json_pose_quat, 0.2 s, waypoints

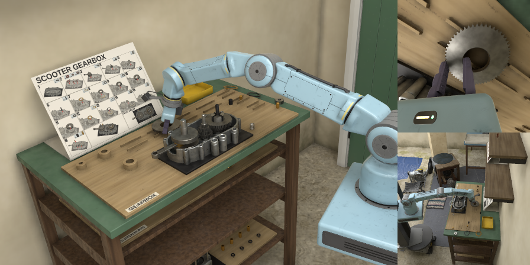R 818 -15 37, 25 15 -96, 48 -88 -1, 28. Camera -102 1148 847, 48 -72 -50, -85 -52 -8
{"arm": {"position": [0.818, -0.015, 0.037], "rotation": [0.042, -0.958, -0.246, -0.142], "gripper": 0.028}}

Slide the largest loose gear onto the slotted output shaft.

{"arm": {"rotation": [0.041, -0.958, -0.247, -0.142], "gripper": 0.039}}
